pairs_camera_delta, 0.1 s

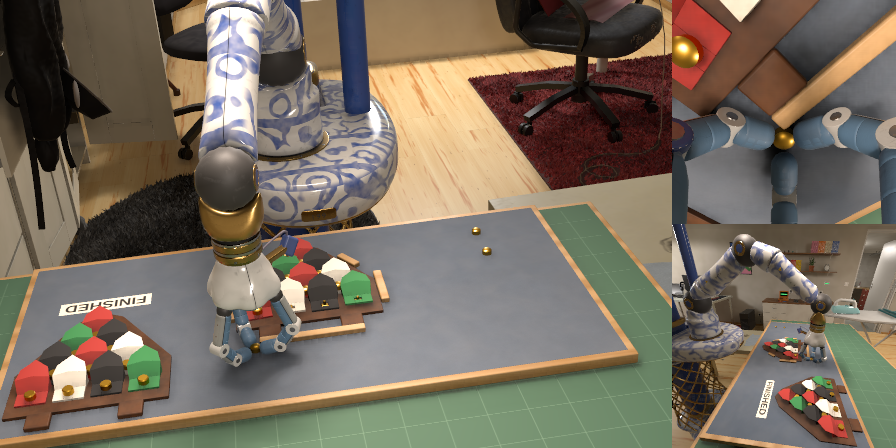R -106 166 1144, 8 87 49, 39 42 -82, 16, tips 0 -16 133, 14 8 133, -14 8 132. Base. Camera 707, -8 -87 -49

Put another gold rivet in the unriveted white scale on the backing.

position x=+0 y=+2 z=+1 rotation rx=+0.0 ry=+0.0 rz=+0.0 grip=-7 thumb thumb_x=+0 thumb_y=+2 thumb_z=+0 index index_x=-4 index_y=-2 index_z=+0 middle middle_x=+4 middle_y=-3 middle_z=+0 | base forward=+0 left=+0 turn_left=+0.0
